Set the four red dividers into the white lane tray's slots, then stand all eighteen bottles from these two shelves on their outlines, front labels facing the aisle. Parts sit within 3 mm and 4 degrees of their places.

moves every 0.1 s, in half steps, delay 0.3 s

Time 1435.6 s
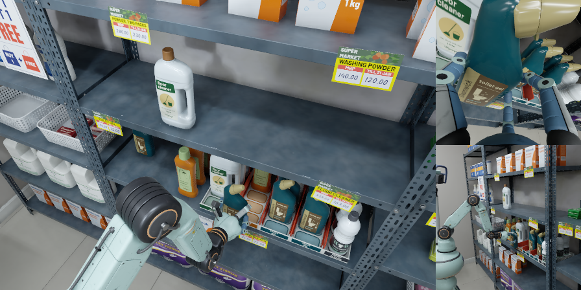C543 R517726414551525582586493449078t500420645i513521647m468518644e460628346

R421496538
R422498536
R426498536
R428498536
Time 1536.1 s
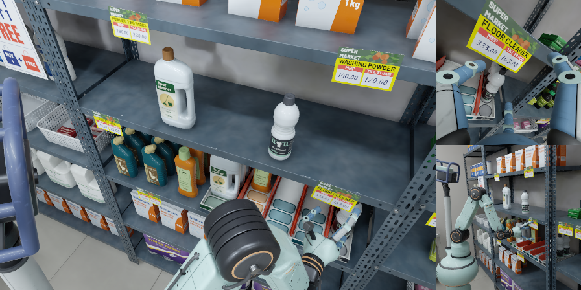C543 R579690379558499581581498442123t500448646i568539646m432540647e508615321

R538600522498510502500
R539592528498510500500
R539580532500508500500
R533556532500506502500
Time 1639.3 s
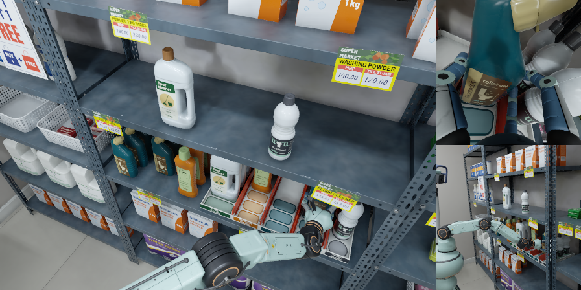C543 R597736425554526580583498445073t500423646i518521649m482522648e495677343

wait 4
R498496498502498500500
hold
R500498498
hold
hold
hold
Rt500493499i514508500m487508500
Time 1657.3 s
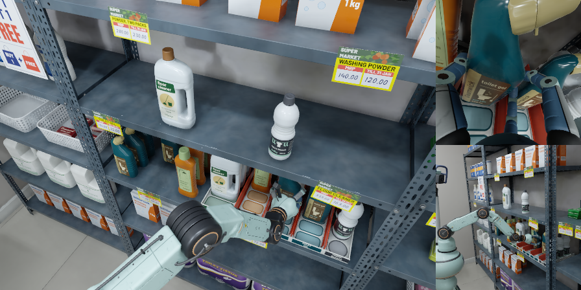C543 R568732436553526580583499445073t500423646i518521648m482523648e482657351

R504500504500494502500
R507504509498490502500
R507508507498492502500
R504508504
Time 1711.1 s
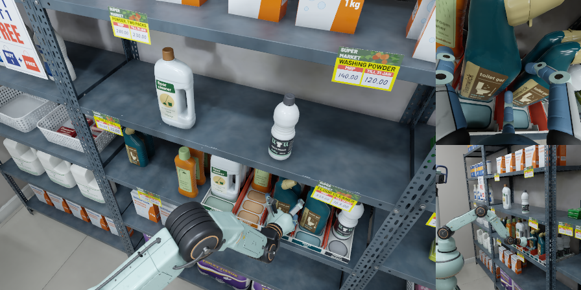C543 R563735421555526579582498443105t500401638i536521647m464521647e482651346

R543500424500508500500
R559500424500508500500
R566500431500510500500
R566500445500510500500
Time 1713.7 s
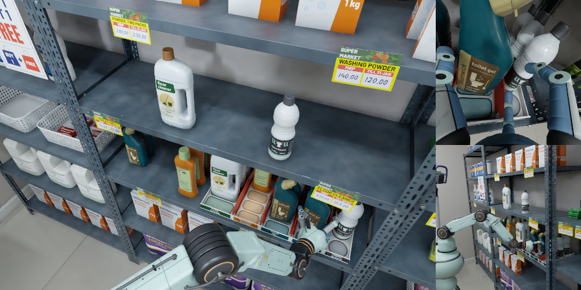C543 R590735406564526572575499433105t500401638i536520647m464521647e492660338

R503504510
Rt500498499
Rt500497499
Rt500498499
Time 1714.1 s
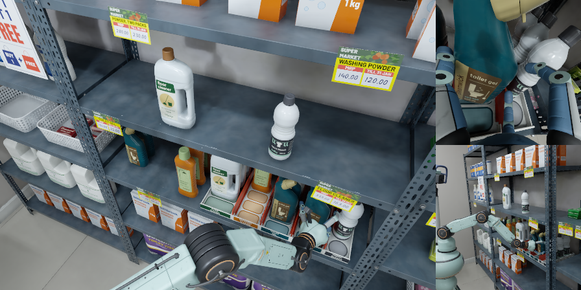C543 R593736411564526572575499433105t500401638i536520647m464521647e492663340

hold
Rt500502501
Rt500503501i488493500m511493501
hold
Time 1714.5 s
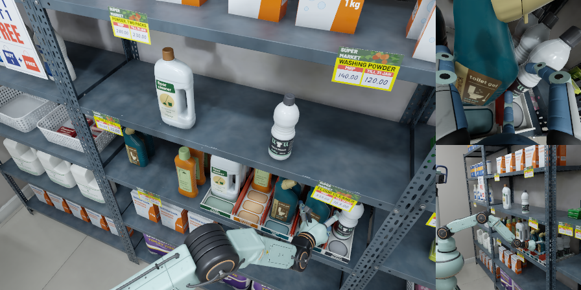C543 R593736411565526572575499433107t500398637i536520647m464521647e492664340

Ri488493500m511493501
Ri490494499m511494499
Rt500501502
Rt500505504
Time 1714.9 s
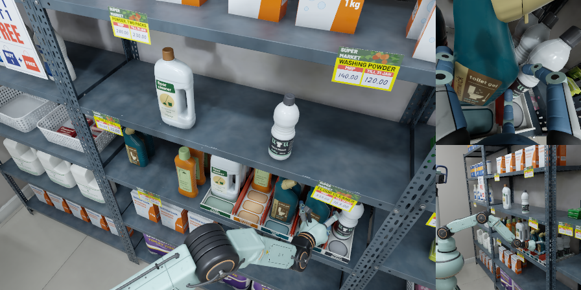C543 R593736411565526572575499433094t500401638i528516647m471517647e492664340

Rt500506505i498499500
Rt500505503
R502500500t500499499m502497499
Rt500492493i498498500m503495499
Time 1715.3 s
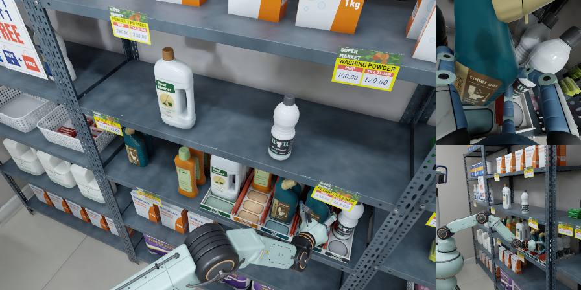C543 R593736411565526572575499433079t500401639i519511646m481512647e492664340

Rt500485488m504494499
Rt500486489m504493499
Rt500499500i501500500
Rt500510508i501501500m503496498
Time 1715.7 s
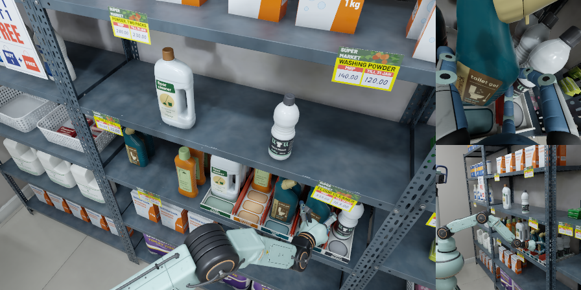C543 R593736411565526572575499433079t500400638i518511647m481511647e492664340

R496500504t500515511m502499498
R496500504t500511507m501501498
Rm499503498
R500500502m499501498
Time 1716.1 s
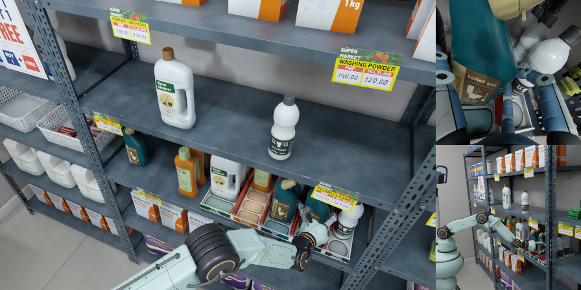C543 R593736411565526572574499433080t500394633i518510647m483508647e492664340

Ri500499500m498499499
R500500500m498497500
Rt500511506i501497500m499494502
Rt500525509i501496499m500492503
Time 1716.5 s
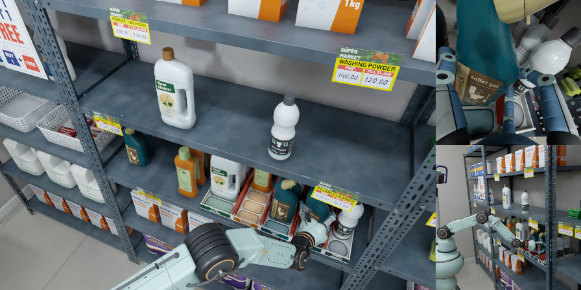C543 R592736412564526572575499433077t500403639i518511647m482513645e492663341

Rm502491502
Rm502489501
Ri499491497m503486497
Ri498488496m502483494
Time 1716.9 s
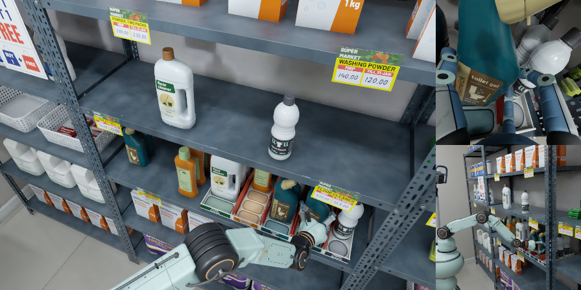C543 R592736412564526572575499433076t500407641i519512647m481512647e492663341

Ri496485495m496484495
hold
hold
Ri499498500m502497497
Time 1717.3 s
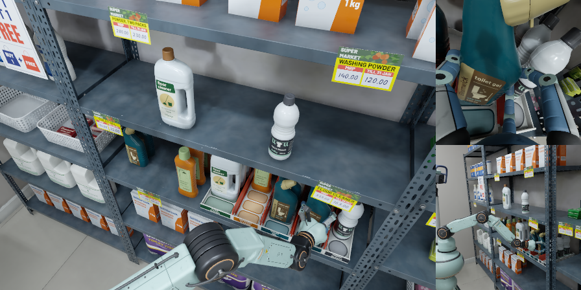C543 R592736412564526572575499433074t500411642i520513647m482514649e492663341

Ri499497501m504496497
Ri499495500m505494495
Ri498491499m506489494
Rt500515505i497487498m506484494
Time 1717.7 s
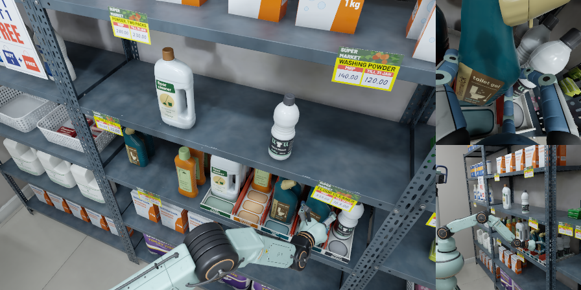C543 R592736412565526572575499433074t500410641i518512646m480513648e492663341

Rt500522506i497483495m507480493
hold
hold
Rt500518506i498497498m499495501
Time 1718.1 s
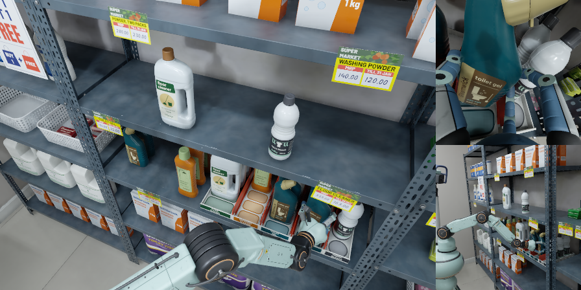C543 R592736412564526572575499433074t500413643i519514648m482515646e492663341

Rt500526509i497496498m498493502
Rt500528509i495494496m498489501
Rt500527508i495489495m499483499
Rt500528507i495483493m502480496
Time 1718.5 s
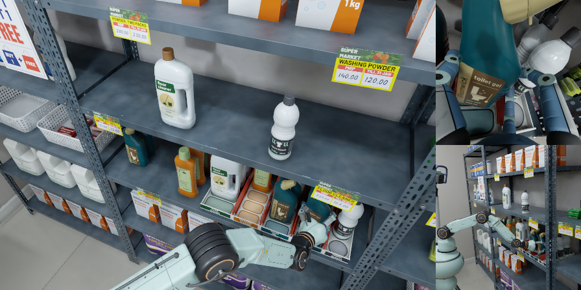C543 R592736412565526572575499433073t500412642i520513648m482514646e492663341

Rt500529507i494479492m506479493
hold
hold
Rt500510503i499494500m500494498
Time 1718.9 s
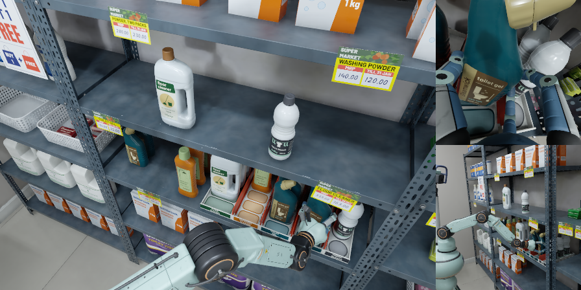C543 R592736412564526572575499433073t500416644i518517647m481517649e492663341

Rt500514504i498490499m500489496
R502494500t500519506i498485499m500483495
R502488500t500525507i496480497m502481494
Rt500531508i495479495m505480493
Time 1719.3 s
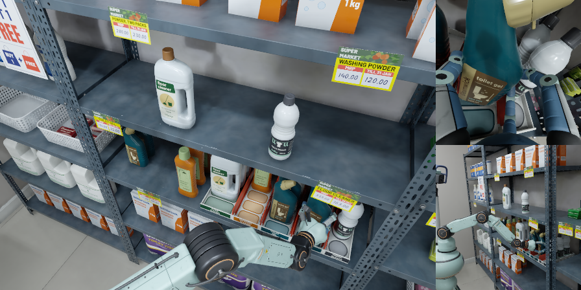C543 R592736412564526572575499433073t500415644i519516647m482517648e492663341

Ri494479493m508478491
R498494500t500532508i496480493m510477491
hold
hold
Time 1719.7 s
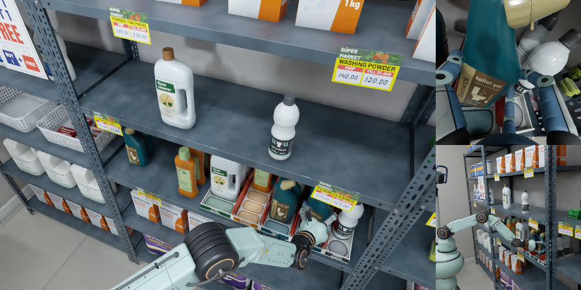C543 R593735412565526572574499433073t500414643i517515649m479515647e491663341

hold
hold
hold
R500496498502498500500
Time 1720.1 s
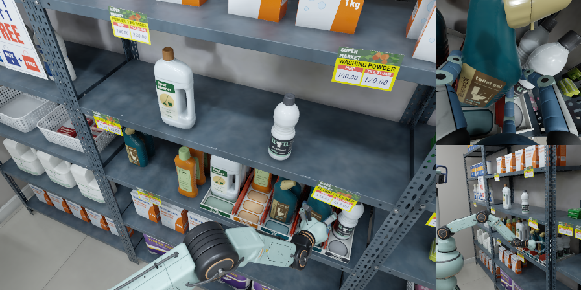C543 R592735412565526572575499433073t500415643i517515648m480515647e491662341

R500496498502494500500
R500498498502492498500
R500498498504490496500
R500498498504486496500
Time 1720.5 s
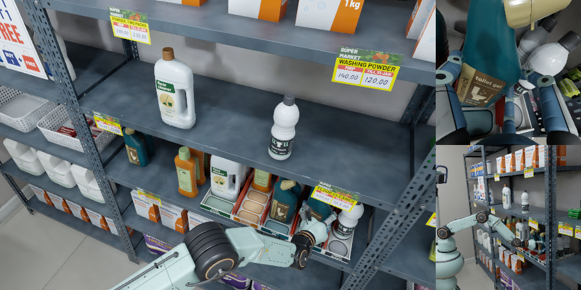C543 R593735412564526572575499434073t500415643i517515648m480515647e492663340

R500498498504484496500
R502498496506486497500
R502496498506486497500
R500498498504486496500
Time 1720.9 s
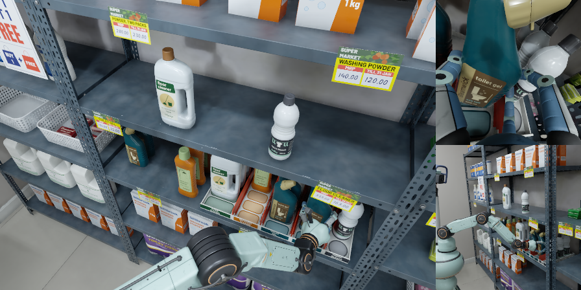C543 R593735412559523578580498440073t500415643i517515648m480515647e494665338

R500498498504488496500
R502500498504490498500
R500498500504494498500
hold
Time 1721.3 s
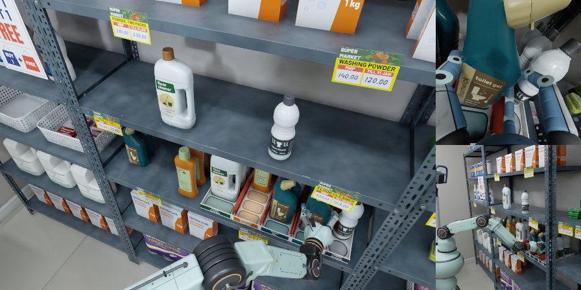C543 R593734412551519584586497449073t500415643i517515648m480515647e496670336

hold
hold
R500498498
hold
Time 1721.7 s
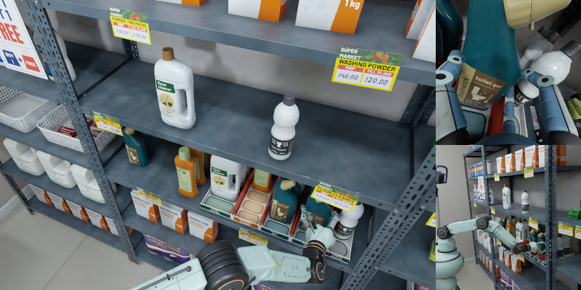C543 R593735412547516587588496453073t500415643i517515648m480515647e498673335

hold
hold
R500496502
R502496504
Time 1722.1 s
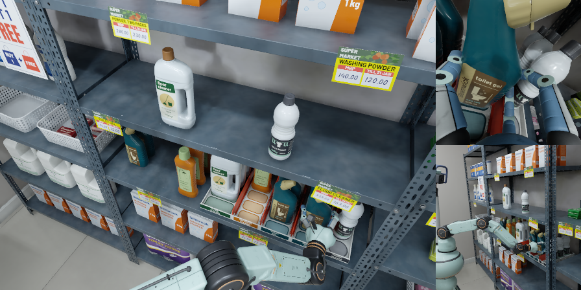C543 R593735412547516587588496453073t500415643i517515648m480515647e498673335

R502498504
R502498504
hold
R500496504
hold
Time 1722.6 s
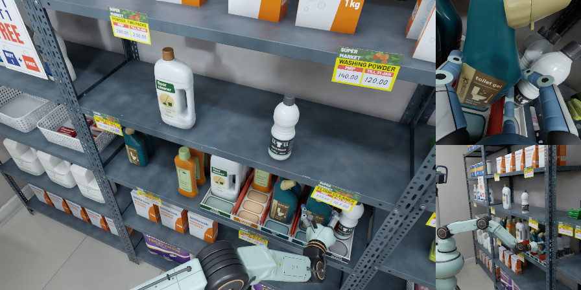C543 R594735412547516587588496453073t500415643i517515648m480515647e498674335

R498496504502500502500
hold
hold
hold
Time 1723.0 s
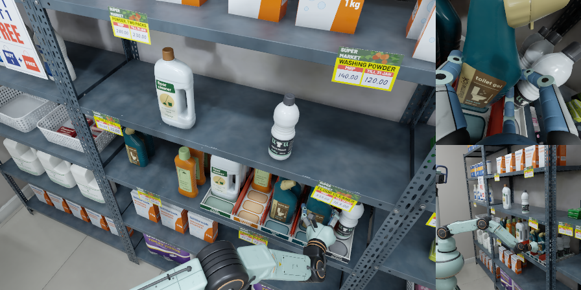C543 R594735413547516587588496453073t500414643i517515648m480515647e498674335

hold
R498496498
R498496496
R499498494
R497498494
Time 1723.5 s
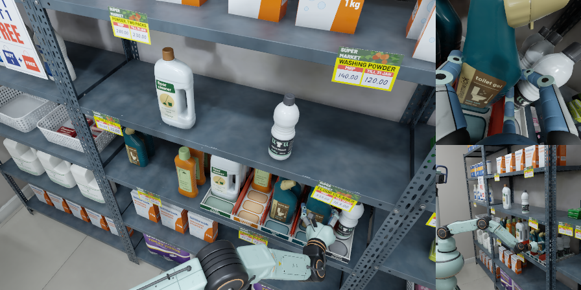C543 R594734413547516587588497453073t500414643i517515648m480515647e498674335

hold
hold
hold
hold
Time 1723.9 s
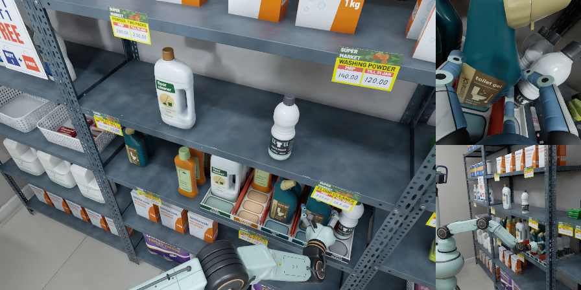C543 R593734412547516587588497453073t500415643i517515648m480515647e498673335

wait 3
R502498498500496502500
R506500499500494502500
R508500499502494500500
R508498501502494500500
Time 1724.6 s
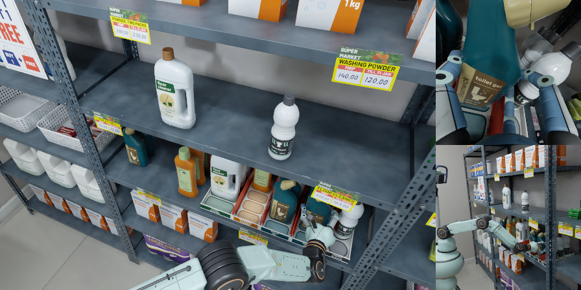C543 R593734412547516587588497453073t500415643i517515648m480515647e498673335

hold
R502496502
hold
R498498504
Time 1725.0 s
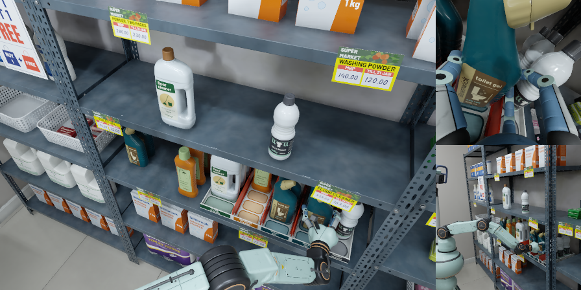C543 R595735412543516589590497457073t500415643i517515648m480515647e499677334

R495498506
hold
R498496504
R498496504
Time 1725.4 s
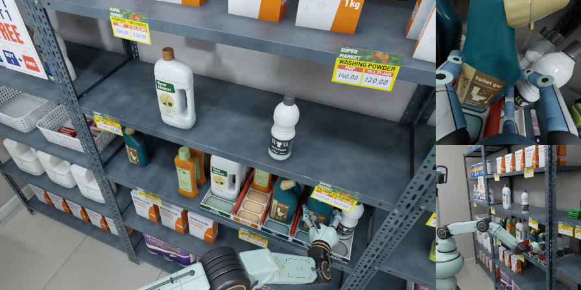C543 R595735413543516589590497457073t500415643i517515648m480515647e499678334

hold
R500498502
hold
hold
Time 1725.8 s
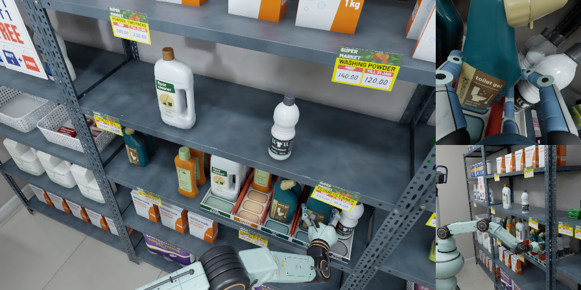C543 R594735414543517589590497457073t500414643i517515648m480515647e499677334

R498498498
R496498496
R497496494500502502500
R496496496498502502500
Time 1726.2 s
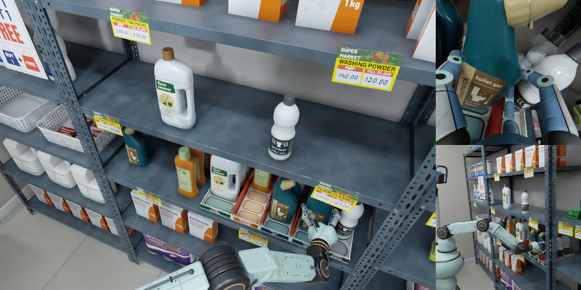C543 R594735414542517589590497457073t500414643i517515648m480515647e499677334

R496496498496504502500
R498498498496504504500
R500494500498502504500
R500496500498500504500
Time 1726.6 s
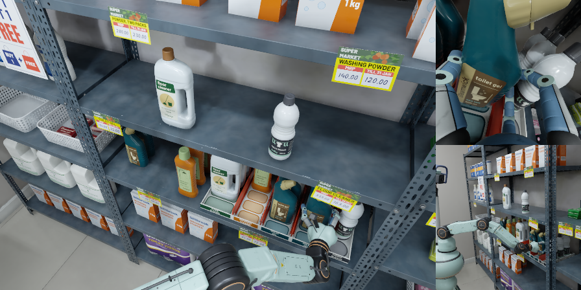C543 R594734413543518588590497457073t500414643i517515648m480515647e498675334

hold
hold
R498498500
R498498500500500500500
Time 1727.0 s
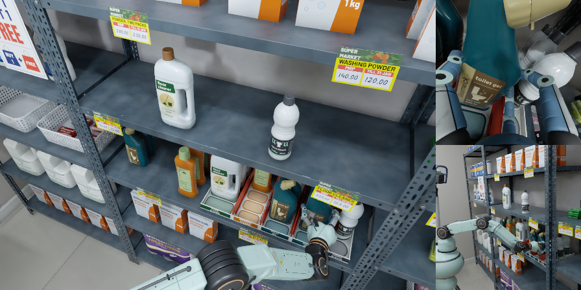C543 R594735413544521587589497455073t500414643i517515648m480515647e498673335

hold
hold
hold
R498498496504498498500
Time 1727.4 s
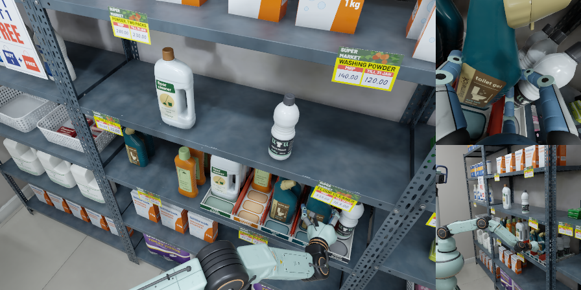C543 R594735413544522587589497455073t500414643i517515648m480515647e498673335

R499498494508498497500
R501498490510498497500
R503498490511498495500
R503500490511500495500
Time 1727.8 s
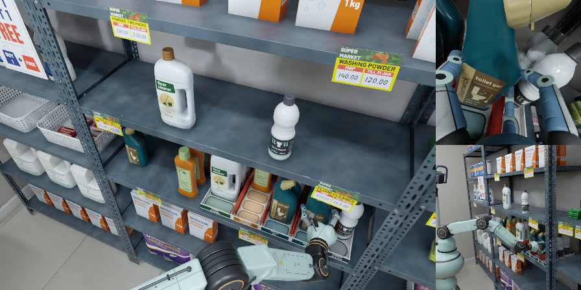C543 R593735413544520588590496456073t500414643i517515648m480515647e498673335

R501500492510502497500
hold
R500498502
R499498506502498500500
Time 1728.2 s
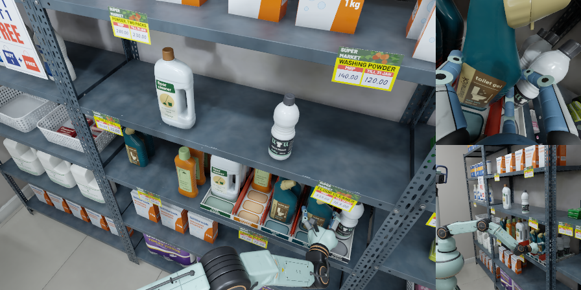C543 R594735411544512589590496456073t500414643i517515648m480515647e499677333

R497498506
R498498504
R498496504
R498498504
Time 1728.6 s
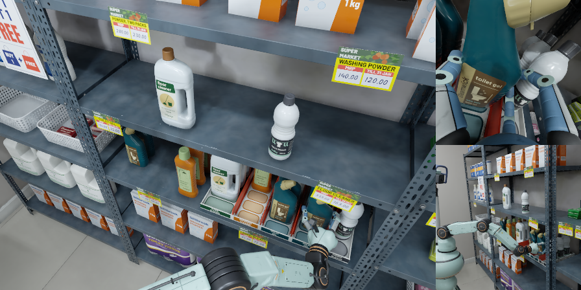C543 R594735411544510589590496456073t500414643i517515648m480515647e499679333

R497498506
R497498506
R498496504
hold
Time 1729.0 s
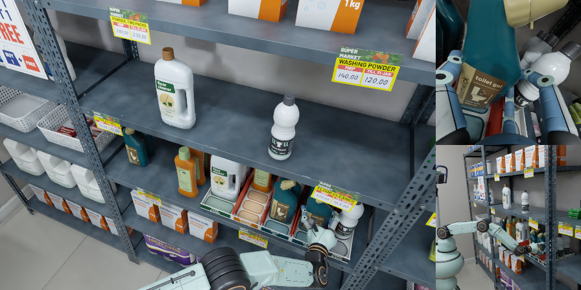C543 R594735412544510589590496457073t500414643i517515648m480515647e499679334

R500498502
hold
hold
hold
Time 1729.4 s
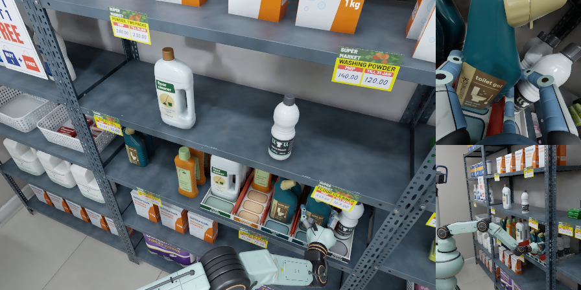C543 R593735413544510589590496457073t500414643i517514648m480515647e499678334

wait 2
R500498498
R501498494
R501498492
R501498492
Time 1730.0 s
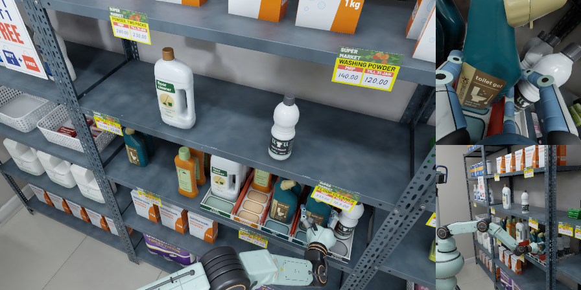C543 R593735413543510589590497457073t500414643i517514648m480515647e499678334

R499496494
R497496494
hold
hold
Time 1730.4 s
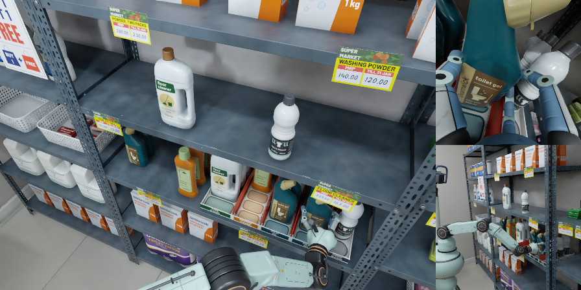C543 R594735411544510589590496457073t500414643i517515648m480515647e499678334

hold
hold
hold
hold
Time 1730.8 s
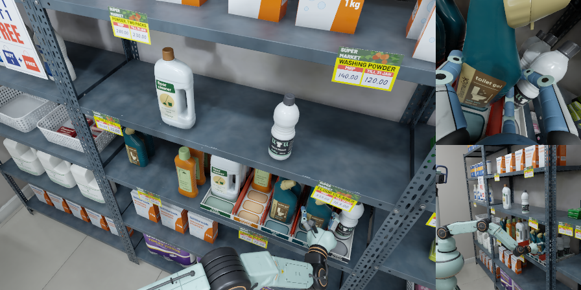C543 R593735411544510589590496457073t500414643i517515648m480515647e499678333

hold
R498494504495502506500
R497492506489504509500
R495490508487504507500
R495492506489504507500
R498492502493504505500
R500496500
